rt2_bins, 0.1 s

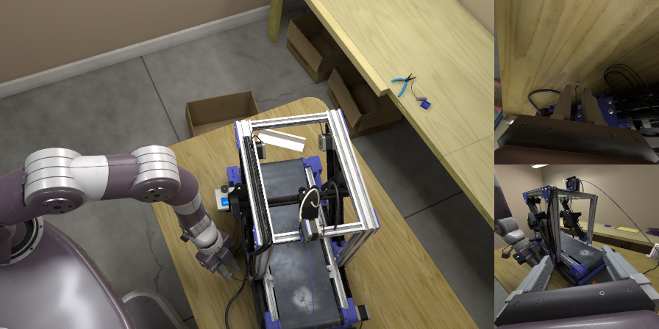R 263 -293 223, 96 27 -7, 28 -94 22, 94. L 398 -89 32, 8 -49 -87, 99 17 -1, 22. Camera 205 -322 1173, 35 35 -87, 75 -67 3

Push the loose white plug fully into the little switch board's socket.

0 128 128 128 128 128 128 0 128 126 125 128 128 128 195
